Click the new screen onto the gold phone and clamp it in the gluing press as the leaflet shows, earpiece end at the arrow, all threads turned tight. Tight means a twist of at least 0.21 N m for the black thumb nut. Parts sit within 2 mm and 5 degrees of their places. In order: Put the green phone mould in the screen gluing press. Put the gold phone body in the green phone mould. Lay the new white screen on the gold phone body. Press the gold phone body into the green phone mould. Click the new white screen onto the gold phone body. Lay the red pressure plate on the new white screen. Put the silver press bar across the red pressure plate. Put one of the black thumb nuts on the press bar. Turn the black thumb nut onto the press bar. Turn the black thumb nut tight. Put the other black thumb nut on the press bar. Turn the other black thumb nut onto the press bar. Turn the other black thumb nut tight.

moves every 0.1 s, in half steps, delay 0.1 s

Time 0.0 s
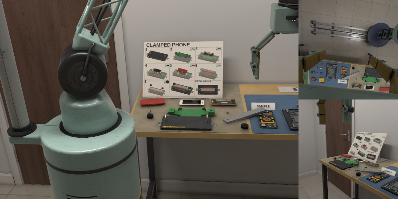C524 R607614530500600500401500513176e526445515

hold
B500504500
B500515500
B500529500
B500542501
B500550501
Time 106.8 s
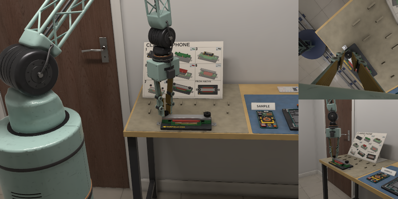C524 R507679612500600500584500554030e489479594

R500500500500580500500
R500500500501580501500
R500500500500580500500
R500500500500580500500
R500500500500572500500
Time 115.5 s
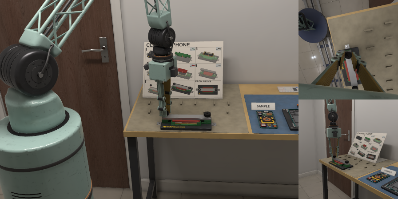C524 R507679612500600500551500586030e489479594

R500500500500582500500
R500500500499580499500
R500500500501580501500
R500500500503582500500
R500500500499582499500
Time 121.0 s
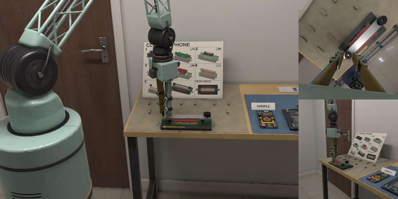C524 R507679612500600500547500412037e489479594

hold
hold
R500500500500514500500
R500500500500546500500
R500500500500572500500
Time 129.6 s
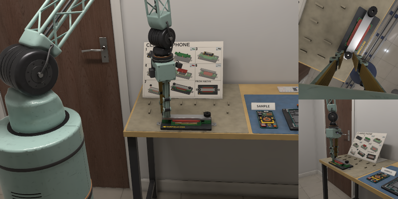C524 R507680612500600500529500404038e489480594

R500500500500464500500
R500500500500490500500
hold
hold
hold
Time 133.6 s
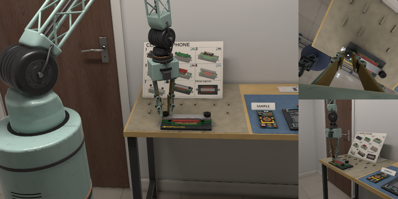C524 R507680612500600500598500519030e489480594

R500500500500582500500
R500500500500580500500
R500500500500564500500
R500500500500542500510
R500500500500520500508
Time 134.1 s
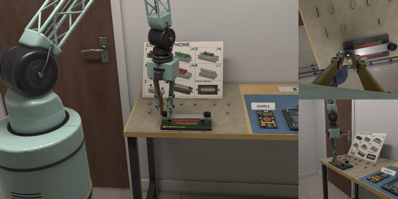C524 R507680612500600500588500452030e489480594

R500500500500506500500
hold
hold
hold
R500500500500466500500
R500500500500432500500
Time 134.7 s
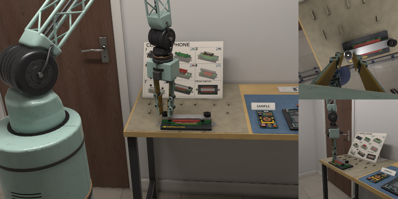C524 R507680612500600500587500450038e489480594

R500500500500418500500
R500500500500418500500
R500500500500418500500
R500500500500418500500
R500500500500418500500
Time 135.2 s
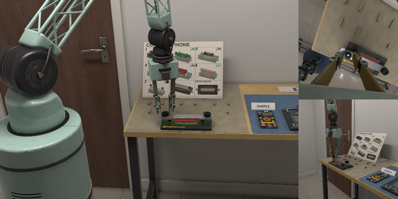C524 R507680612500600500597500524038e489480594

R500500500500418500500
R500500500500418500500
R500500500500418500500
R500500500500418500500
R500500500500418500500
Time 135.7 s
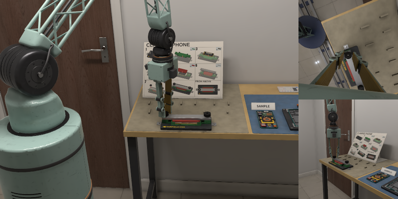C524 R507680612500600500552500585038e489480594

R500500500500418500500
R500500500500418500500
R500500500500418500500
R500500500500420500500
R500500500500430500483
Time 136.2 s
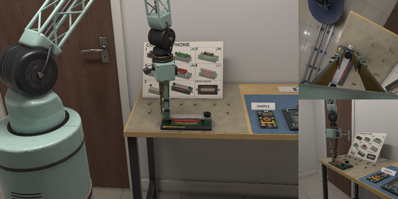C524 R507680612500600500477500597038e489480594

R500500500500460500500
R500500500500488500500
hold
R500500500
hold
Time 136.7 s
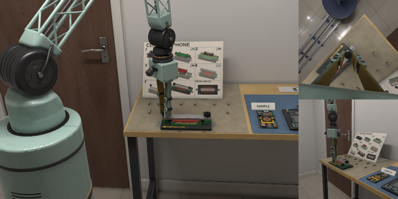C524 R507680612500600500453500588030e489480594

R500500500500510500500
R500500500500540500500
R500500500500570500500
R500500500500582500500
R500500500500582500500
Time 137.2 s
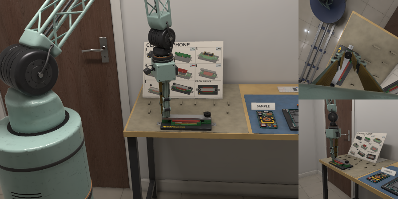C524 R507680612500600500488500599030e489480594

R500500500500580500500
R500500500500582500500
R500500500500582500500
R500500500500582500500
R500500500500582500500
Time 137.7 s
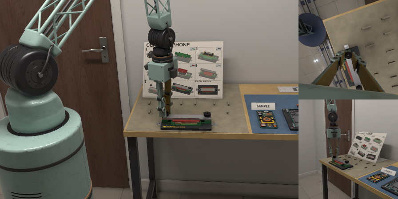C524 R507680612500600500560500580030e489480594

R500500500500582500500
R500500500500582500500
R500500500500580500500
R500500500500568500500
R500500500500550500500
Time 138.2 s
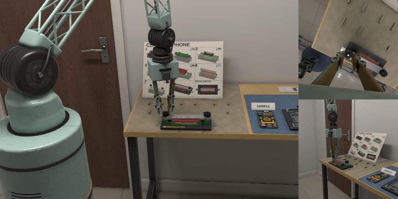C524 R507680612500600500599500516030e489480594

R500500500500540500500
R500500500500538500500
R500500500500538500500
R500500500500536500500
R500500500500526500500
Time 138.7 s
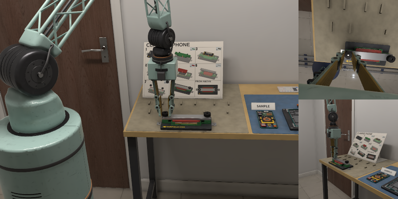C524 R507680612500600500598500479030e489480594

R500500500500514500500
hold
hold
R500500500500502500514
hold
hold
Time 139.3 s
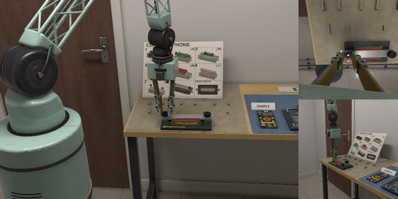C524 R507680612500600500596500472030e489480594

hold
hold
hold
R500496500
R500486500
R500472500500500500509
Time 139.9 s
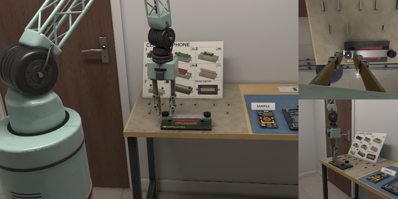C524 R507679612500600500596500471044e489480594

R500452500
R500438500500500500521
R500438500
R500448500500500500506
R500464500
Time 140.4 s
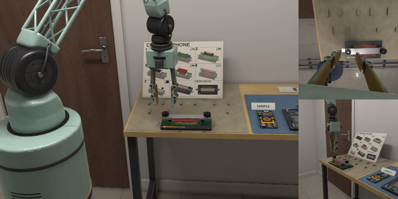C524 R507666612501600500596499471068e482469587

R500476500
hold
hold
hold
hold
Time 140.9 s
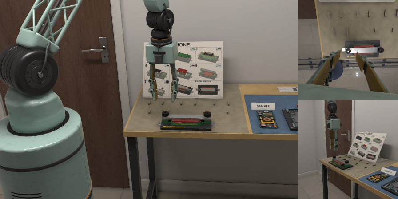C524 R506661612501600500596500471070e479465584

hold
hold
hold
hold
hold
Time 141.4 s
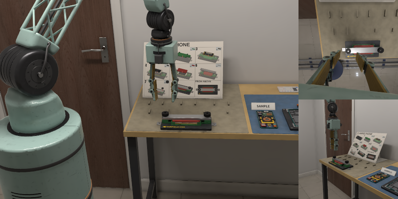C524 R506661612501600500596500471070e479465584

done
